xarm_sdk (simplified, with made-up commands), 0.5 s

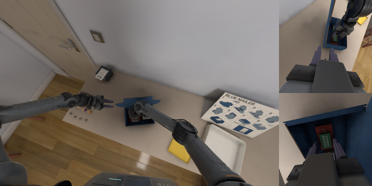R 342 54 926, 0 0 -100, 98 18 0, 50. L 400 236 1077, 11 -72 -68, -98 -19 4, 29. Base. Head 5 69. Camera 216 5 1839, 36 3 -93, 9 -100 0
right.set_servo_cartesian([341.9, 53.6, 925.9, -179.9, 0.0, 100.4])
right.set_gripper_position(453)
left.set_servo_cartesian([399.6, 235.9, 1077.0, 176.6, -46.8, -76.7])
left.set_gripper_position(262)
base.move(0.0, 0.0, 0.0)
head.move(5.1, 68.7)

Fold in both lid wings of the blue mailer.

right.set_servo_cartesian([356.2, -14.5, 1001.7, -179.5, -9.5, 100.3])
left.set_servo_cartesian([400.5, 235.1, 1076.9, 177.4, -46.9, -77.3])
head.move(5.3, 68.7)
